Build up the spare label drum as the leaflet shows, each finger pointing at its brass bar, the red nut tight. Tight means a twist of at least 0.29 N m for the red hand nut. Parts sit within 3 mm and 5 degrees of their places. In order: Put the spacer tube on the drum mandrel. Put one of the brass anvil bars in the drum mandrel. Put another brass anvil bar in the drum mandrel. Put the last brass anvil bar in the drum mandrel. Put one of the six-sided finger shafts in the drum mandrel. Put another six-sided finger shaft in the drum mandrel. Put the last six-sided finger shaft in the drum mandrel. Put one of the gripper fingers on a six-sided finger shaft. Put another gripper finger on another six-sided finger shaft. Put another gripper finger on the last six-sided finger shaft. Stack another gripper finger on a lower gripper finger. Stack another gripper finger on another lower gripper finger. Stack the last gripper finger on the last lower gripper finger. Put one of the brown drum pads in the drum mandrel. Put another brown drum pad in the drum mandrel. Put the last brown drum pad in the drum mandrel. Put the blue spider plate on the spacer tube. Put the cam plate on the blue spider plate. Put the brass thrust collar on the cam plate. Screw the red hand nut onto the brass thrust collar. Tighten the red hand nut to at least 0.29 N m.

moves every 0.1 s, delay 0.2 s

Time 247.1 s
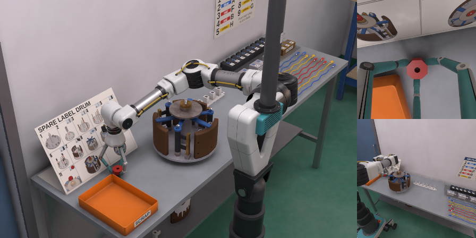C535 R440869677500600500599500517040t500475699i524514699m477514700e522773712

R540446525
R543448527
R545450529
R546451529e544470533
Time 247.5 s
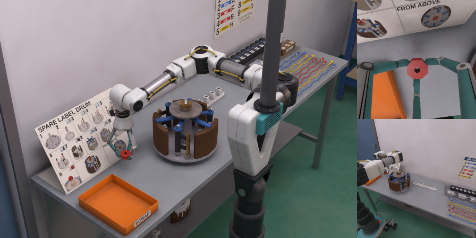C535 R452850685500600500599500517040t500475699i524514699m477514700e535759728

R547452530
R548453530
R548454530
R549455531e553478522
